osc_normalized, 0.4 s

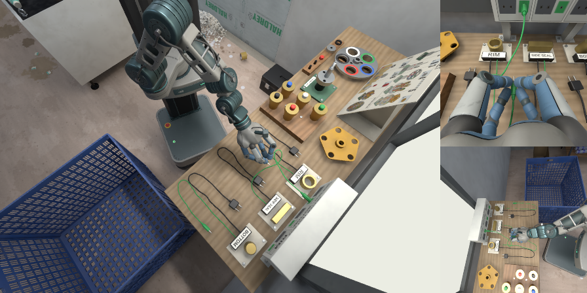R 623 170 95, 69 27 -67, -18 -83 -52, 17, tips 0 -16 155, 15 0 155, 0 19 157, -20 0 157. Base. Camera 798 -79 834, -36 14 -92, 41 91 -2

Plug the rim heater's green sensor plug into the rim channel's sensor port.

[0.193, -0.118, 0.465, 0.011, -0.008, -0.001, 0.98, 0.000, 0.000, 0.000, 0.000, 0.000, 0.000, 0.000, 0.000, 0.000, 0.000, 0.000, 0.000, 0.000, 0.000, 0.000]
